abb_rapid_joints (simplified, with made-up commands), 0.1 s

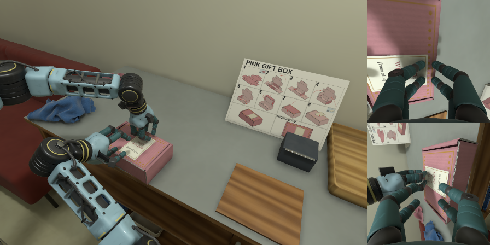R joints 35 -11 -71 99 -26 -100 -115, 457 122 137, 85 0 -53, -53 1 -85, 37, tips 19 -27 131, 19 27 131, -19 27 132, -19 -27 132. L joints 89 29 -96 82 79 -75 -125, 583 120 92, 24 0 -97, 97 0 24, 11, tips 18 13 131, 19 -14 132, -19 -15 132, -19 13 131. Torso joints 660. Base. Camera 151 -272 614, 68 38 -63, 52 -85 5
T_ROB_R: MoveAbsJ [35.2,-10.7,-71.3,99.1,-25.6,-100.1,-115.0], v10, fine, tool0;
T_ROB_R: g_MoveTo 37.4;
T_ROB_R: Set_thumb [18.8,-26.8,131.2];
T_ROB_R: Set_index [18.6,26.7,131.3];
T_ROB_R: Set_middle [-18.6,27.1,131.6];
T_ROB_R: Set_ring [-18.6,-26.6,131.5];
T_ROB_L: MoveAbsJ [89.2,28.8,-96.2,81.6,78.8,-75.2,-125.0], v10, fine, tool0;
T_ROB_L: g_MoveTo 11.0;
T_ROB_L: Set_thumb [18.4,13.3,131.2];
T_ROB_L: Set_index [18.6,-13.8,131.9];
T_ROB_L: Set_middle [-18.6,-14.5,131.6];
T_ROB_L: Set_ring [-18.6,13.2,131.1];
Set_torso [660.1];
Set_base [0.0,0.0,0.0];

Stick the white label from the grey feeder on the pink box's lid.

T_ROB_R: MoveAbsJ [43.7,-9.6,-75.8,101.0,-17.2,-105.9,-109.2], v400, fine, tool0;
T_ROB_R: g_MoveTo 38.0;
T_ROB_R: Set_thumb [18.8,-27.5,131.1];
T_ROB_R: Set_index [18.6,26.8,131.3];
T_ROB_R: Set_middle [-18.6,27.2,131.5];
T_ROB_R: Set_ring [-18.6,-26.7,131.5];
T_ROB_L: MoveAbsJ [89.9,29.2,-95.9,82.5,78.9,-75.7,-124.8], v40, fine, tool0;
T_ROB_L: g_MoveTo 16.9;
T_ROB_L: Set_thumb [18.4,14.6,131.2];
T_ROB_L: Set_index [18.6,-18.0,133.0];
T_ROB_L: Set_middle [-18.6,-18.6,132.0];
T_ROB_L: Set_ring [-18.6,14.8,131.1];
Set_base [0.1,0.0,0.0];
